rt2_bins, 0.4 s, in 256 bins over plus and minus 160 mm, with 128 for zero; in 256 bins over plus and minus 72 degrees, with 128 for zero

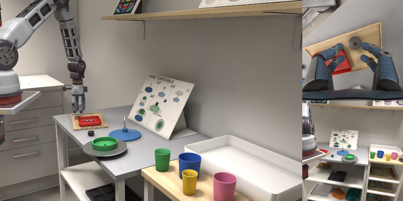R 448 377 68, 1 0 -100, 2 100 0, 42, tips 18 -29 147, 18 29 147, -18 29 147, -18 -29 147. Base. Camera 779 -1285 523, 5 97 -24, 100 -5 1

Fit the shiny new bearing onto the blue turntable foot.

0 124 133 128 128 129 132 170 128 128 128 128 128 128 128 128 128 128 128 128 128 128 128
